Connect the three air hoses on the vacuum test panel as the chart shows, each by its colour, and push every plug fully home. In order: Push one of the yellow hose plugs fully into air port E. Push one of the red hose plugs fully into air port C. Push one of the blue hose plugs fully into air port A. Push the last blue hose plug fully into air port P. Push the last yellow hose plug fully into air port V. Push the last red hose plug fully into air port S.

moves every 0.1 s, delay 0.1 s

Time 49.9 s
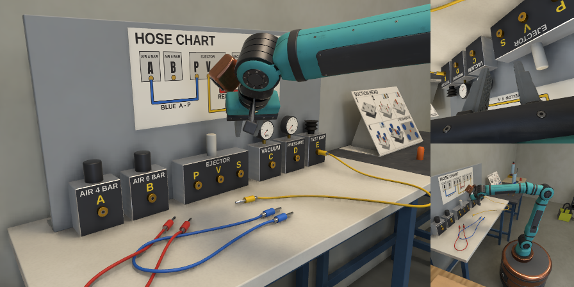C512 R511538448497570571400500495032

R440525440499512500500
R441531442499512500500
R443538445499513500500
R448546450499513500500
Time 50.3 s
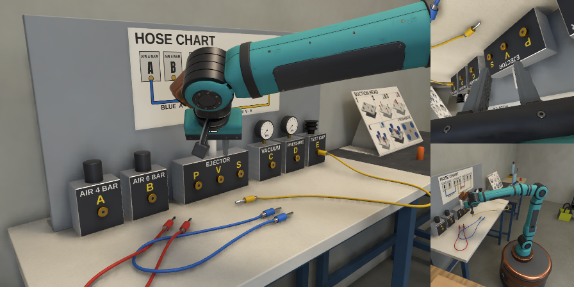C512 R492546430505570571400499508032

R453554456499514499500
R463559466499512499500
R473560476499511499500
R485547486
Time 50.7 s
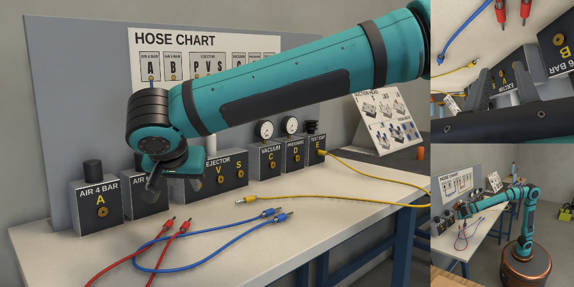C512 R479563418515570569402500521032

R493531493
R498515497
hold
hold
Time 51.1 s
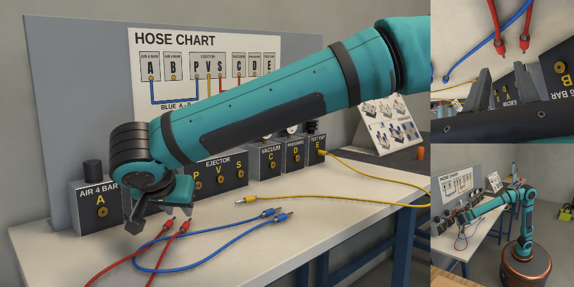C512 R477571417518571569403500525032

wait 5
R502498500
hold
hold
R502501502500500500494
R503505505
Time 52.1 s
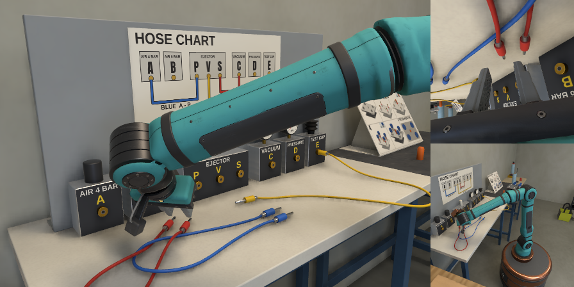C512 R477571417518571568403500525026

R504513511
R505520517
R505525517
R504526514
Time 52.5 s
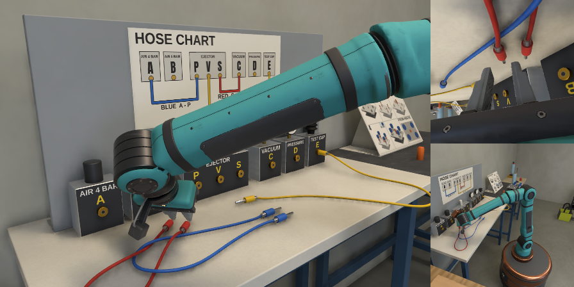C512 R478576421518571568403501525026

R503521508
R502514504
R502507501
hold
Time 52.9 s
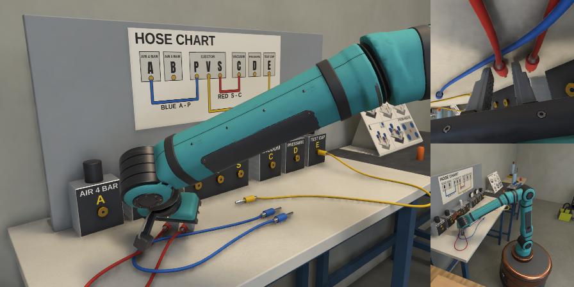C512 R479582423518571568403501525026

hold
hold
R501499500500500501474
hold
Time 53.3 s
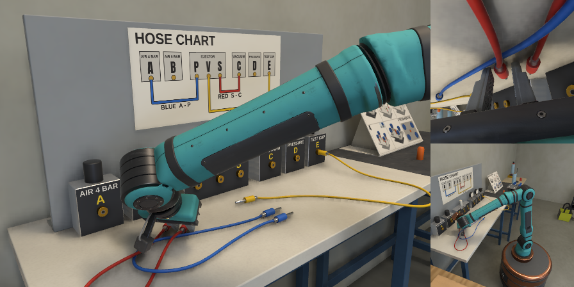C512 R479583423518571568403500525015

hold
hold
hold
hold
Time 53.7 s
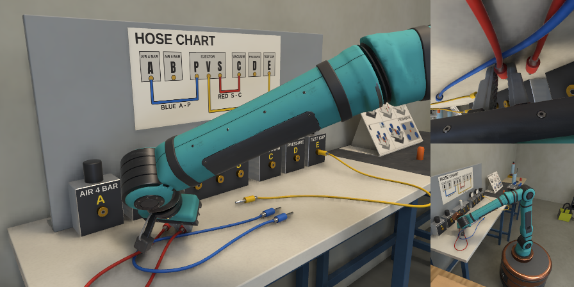C512 R479583423517571568403500525015

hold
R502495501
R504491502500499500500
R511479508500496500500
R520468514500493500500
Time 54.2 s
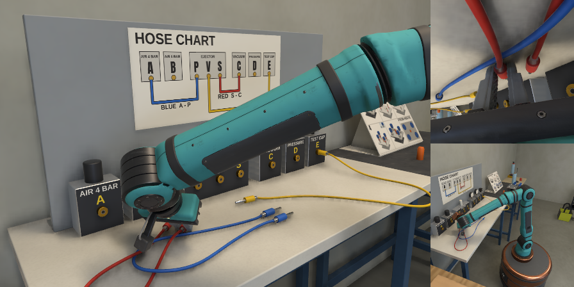C512 R479581423517571568403500524015

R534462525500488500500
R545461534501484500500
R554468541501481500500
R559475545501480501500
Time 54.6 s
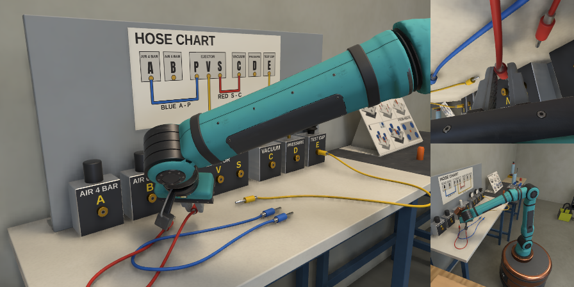C512 R489571431509571570401501512016

R562482548500480501500
R563487549500480501500
R563492550501481500500
R563495550501481500500
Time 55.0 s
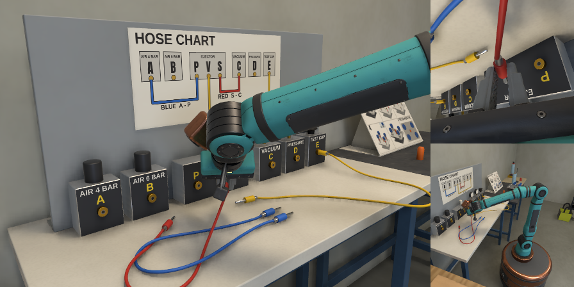C512 R507566446494571570400500491015

R563499551501481500500
R562501552501481500500
R559503551501482501500
R556504550501483501500
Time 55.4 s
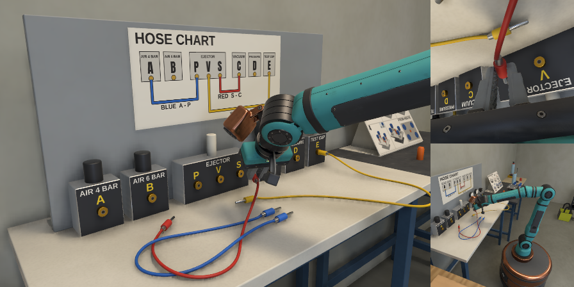C512 R525566461480571567404500471015

R550506547501484501500
R544507545501485500500
R538508542501485500500
R533511542501485500500
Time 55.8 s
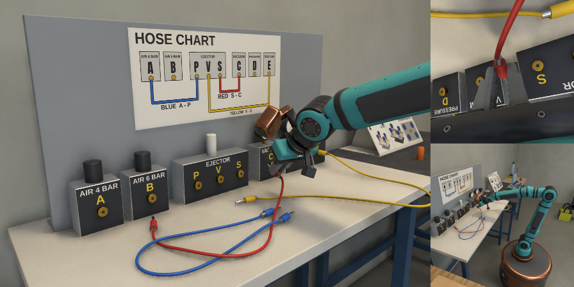C512 R540568476468571563411499455015

R528514543501485500500
R521514538501487500500
R513510528501491500500
R506506516501494500500
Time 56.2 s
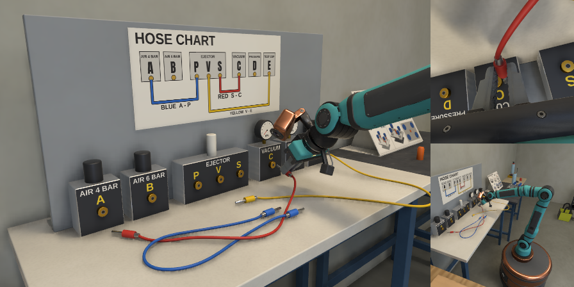C512 R548573488458571557419499442015

hold
R501500502501499500500
hold
hold
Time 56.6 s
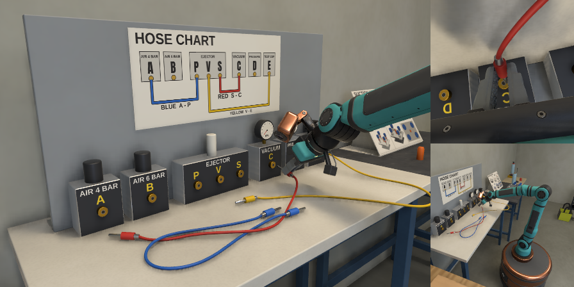C512 R549574491456570556421500439015

R500499499
hold
hold
hold
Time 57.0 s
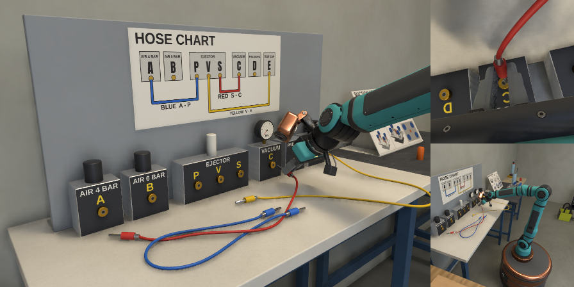C512 R549574491457570556421500439015

R499499498
hold
hold
R500499499
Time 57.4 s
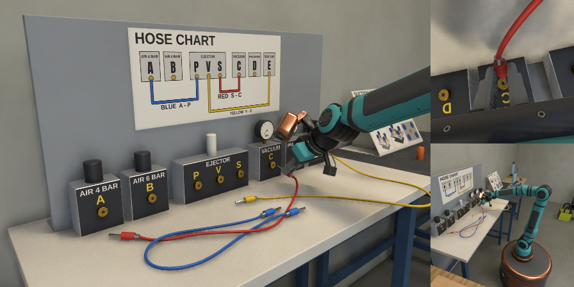C512 R549574491457570556421500439015

hold
hold
R502498502499500499500
R502496504498500499500
R503494508498500498500
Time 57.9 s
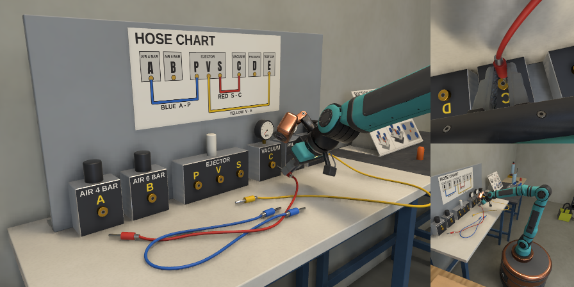C512 R549574491457571556421500439015

R502494510497500498500
R499494511
R496496511
R493498511
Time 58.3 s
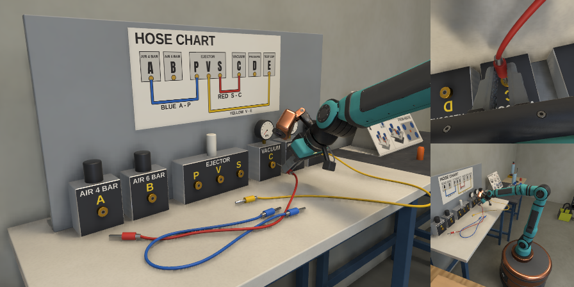C512 R549572494458573554421500439015

R491498511
R493499508
hold
hold
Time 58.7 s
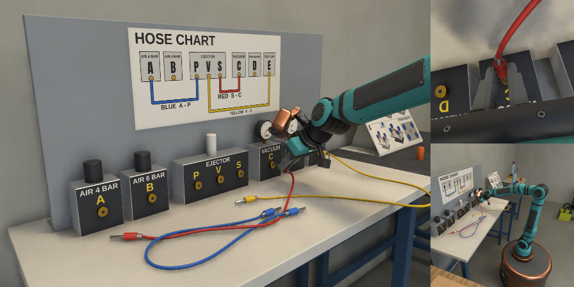C512 R547573497459574553421500439015

R497498503
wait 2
R498498502
R499498500
R501498497501500500500
R503498495499499499500
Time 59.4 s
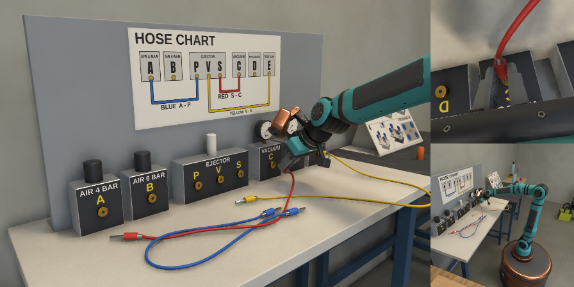C512 R547573497459574553421500439015

R503498494495499496500
R504498494490498493500
R503498496487499490500
R503498498486498489500
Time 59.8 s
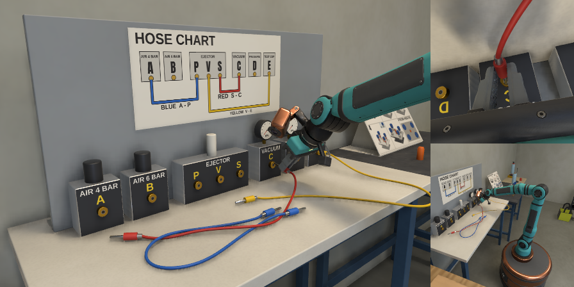C512 R548572496461578549422500438015

R502499498488499490500
R502499498491499493500
R501498498
R500499499497500498500
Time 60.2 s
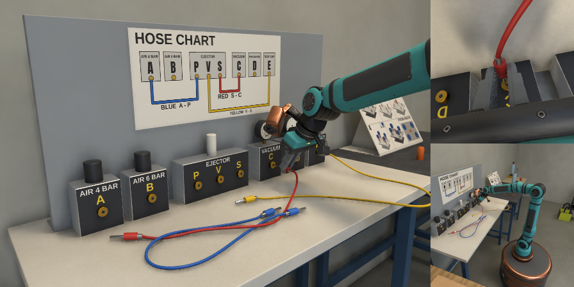C512 R549572495469587538422500437015

R500498499
hold
hold
hold
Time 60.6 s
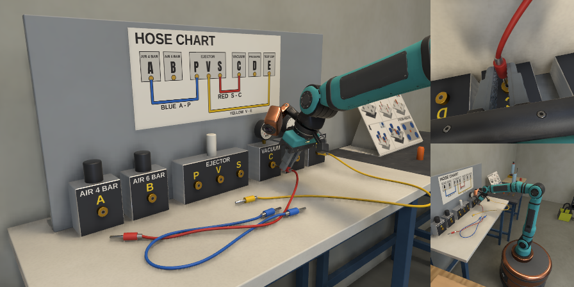C512 R549572495470588537422500437015

R499498500
hold
R497498502
R497498502
R496499504
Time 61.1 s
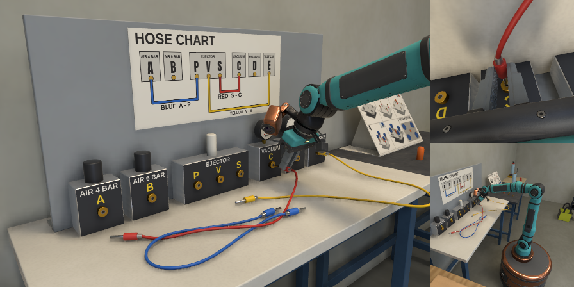C512 R548572496470588537422500437015

R496499504
R496499505
R496498505
R497498504
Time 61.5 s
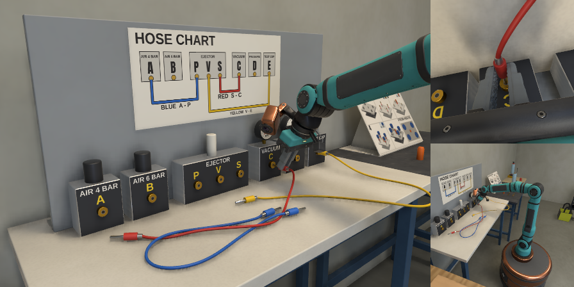C512 R547572498470588537422500437015

hold
hold
hold
R500499499501500500500
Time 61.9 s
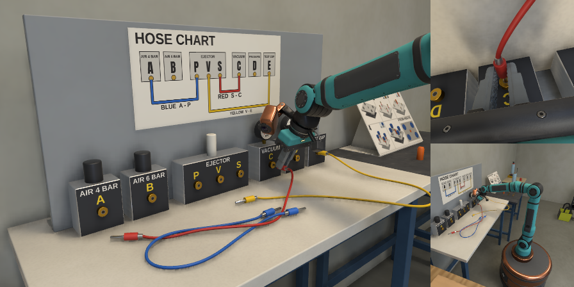C512 R546572498470588536422500437015

hold
hold
hold
hold
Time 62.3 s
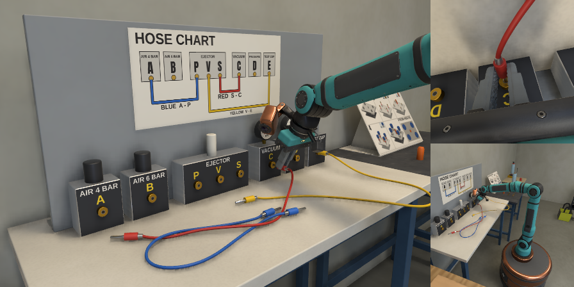C512 R546572498470588537422500437015

R498498502503500503500
R496498505507500506500
R495497507511500509500
R494497508513500510500
R493497509513500510500
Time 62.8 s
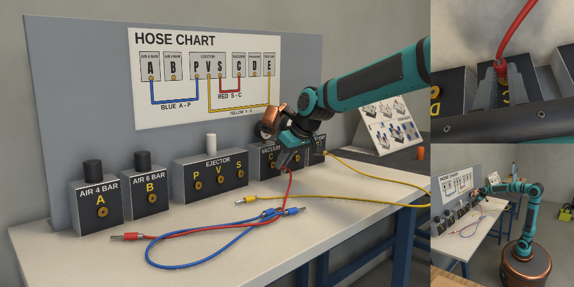C512 R545572500465583544422500437015

R492497510512500509500
R491498511510500508500
R490498512
R492498511505500504500
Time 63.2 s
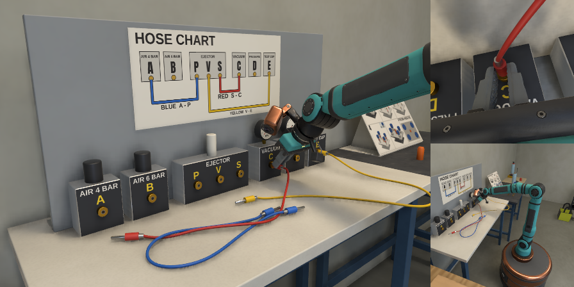C512 R543572502459575551422500437015

R493498509
hold
hold
hold
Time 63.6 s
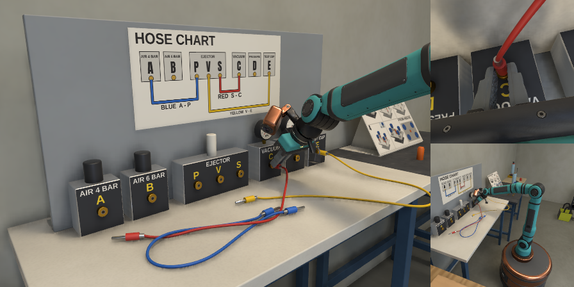C512 R542572503458575552422500437015

R496499505
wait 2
R497499503
R499499501
hold
R499499501502500501517
hold
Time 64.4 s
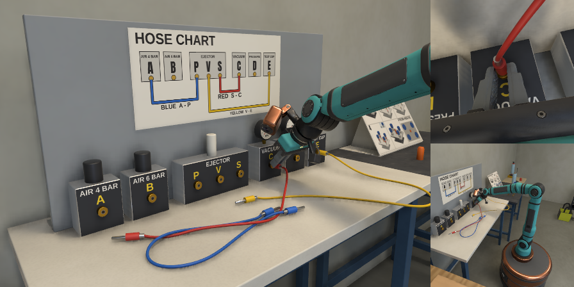C512 R542572503458574552422500437015

hold
hold
hold
hold
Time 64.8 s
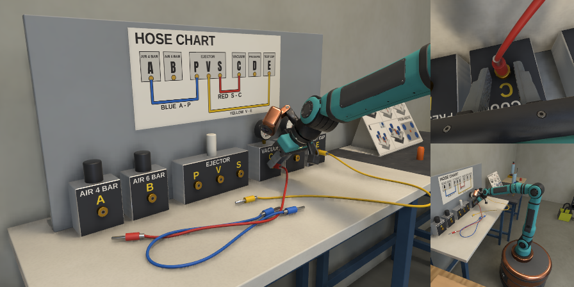C512 R542572504457573553422500437032

hold
R501496497
R502492494500502500500
R502482485500507500500
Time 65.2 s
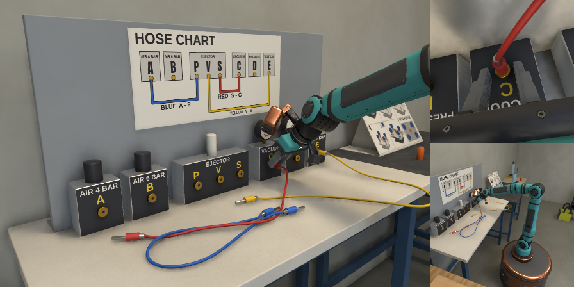C512 R542571503457573553422500437032

R502474476500514500500
R500471468500520500500
R497473465501523500500
R495477464501525500500
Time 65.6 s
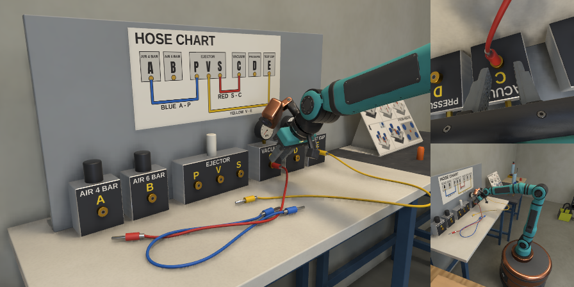C512 R542564495467574559413500451032

R492480462501527500500
R490483458501528501500
R487485454501530501500
R484489448501534500500
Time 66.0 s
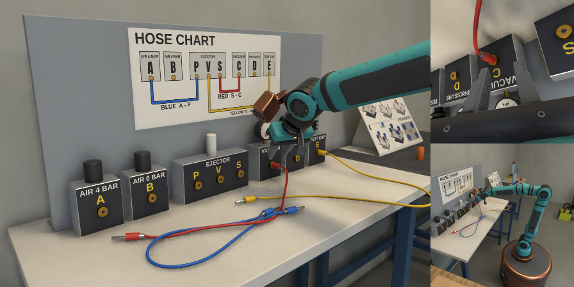C512 R539559483485573567402500478032

R480491441502538500500
R477495436502541500500
R476499433502542500500
R475505434502543499500
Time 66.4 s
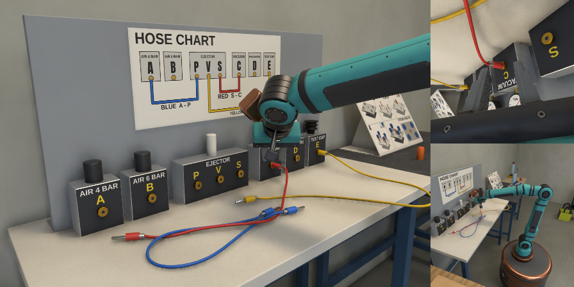C512 R533557465512572568402499518032

R476511435501543499500
R477518440501543499500
R480524445500542499500
R486529456499539499500
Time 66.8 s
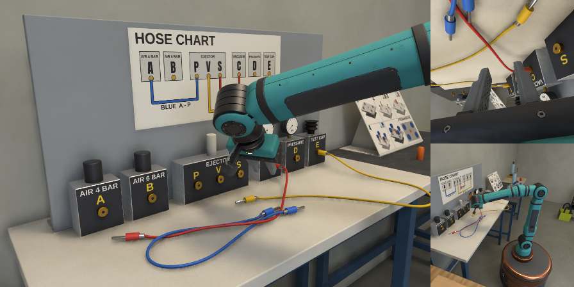C512 R526561446541571558419498559032

R491532466499534499500
R496527479499525499500
R499519488499515499500
hold
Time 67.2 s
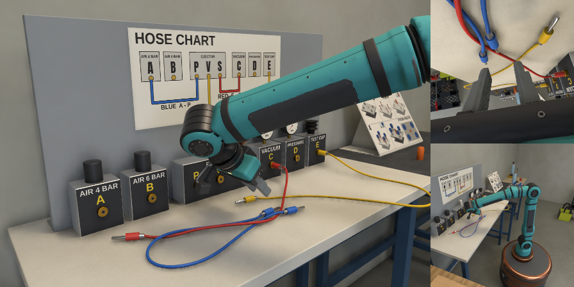C512 R523570438556570543440499580032

hold
hold
R501500499499501500500
hold
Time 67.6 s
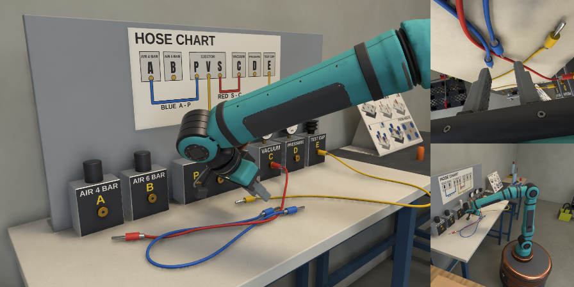C512 R523571437558570541442500581032

hold
R503501501500499500488
R506504502500498500500
R511511503500496500500
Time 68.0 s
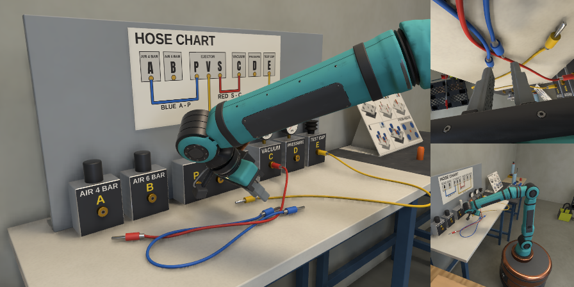C512 R523572438558571541442500581020

R514517504500495500500
R514521504500495500500
R511521504500496500500
R507517503
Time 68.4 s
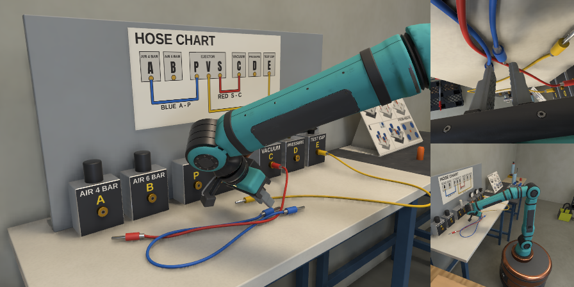C512 R527577439556570544438500578020

R504511502
R501505502
R498502504
R496500506
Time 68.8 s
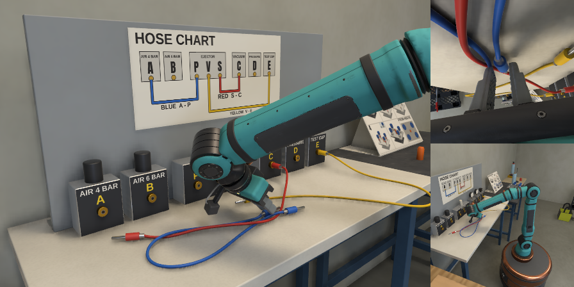C512 R528580440555570544437500578020

R494499508
R495499508
R495499507
R498501505
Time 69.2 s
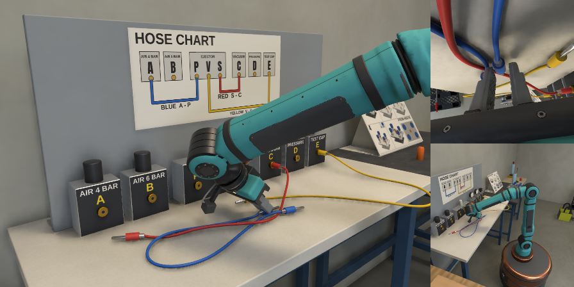C512 R526581442555570544437500578020

R499503502
R501505500
R501505499
R501504500
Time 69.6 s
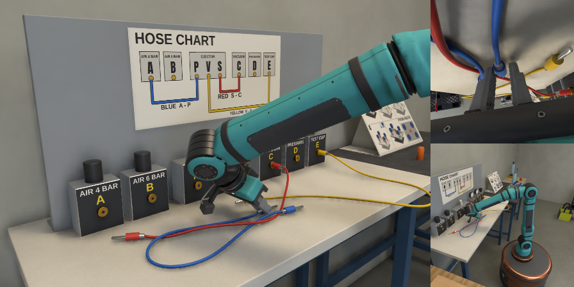C512 R525582443555570544437500578020

hold
R501500500
R501499500500500501480
hold
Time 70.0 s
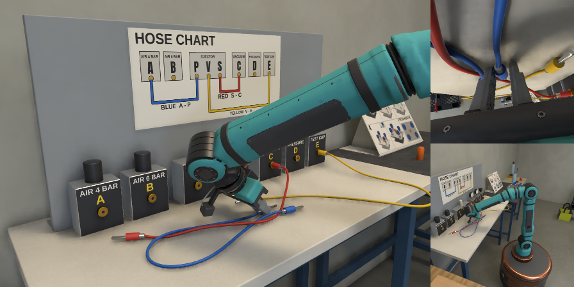C512 R525583443555570544437500578015

hold
R501499500500500500500
hold
hold
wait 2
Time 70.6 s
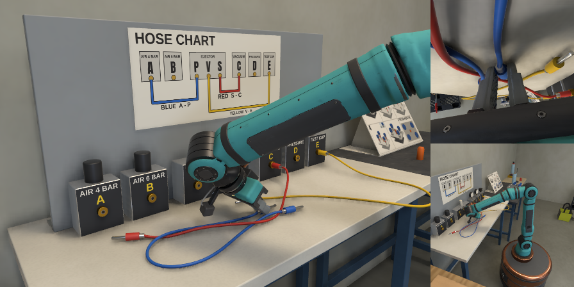C512 R525583443555571544437500578015

R502499500
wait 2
R501496500
R499492499500498500500
R492480495500493500500
R482468489500486500500
R467461481500477500500
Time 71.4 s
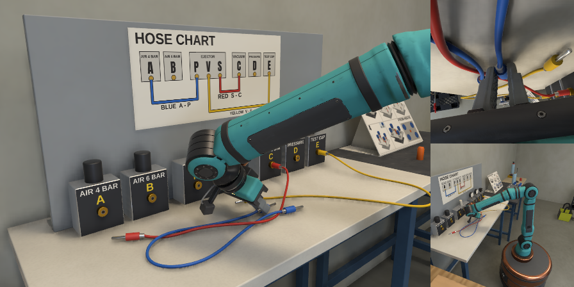C512 R524580442554571546435500576015

R453461474500469501500
R441468468500464501500
R433475464500461501500
R427483461500461501500
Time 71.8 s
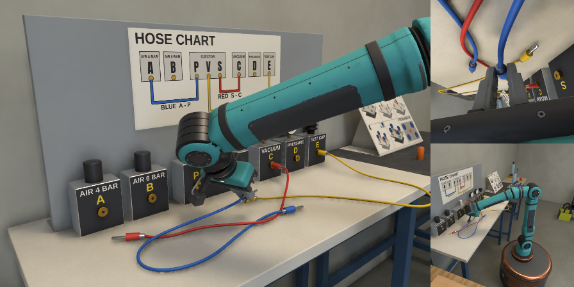C512 R510569435537571560415500552015

R424489461500461500500
R421495461500461501500
R420499461500460501500
R420503462499460501500
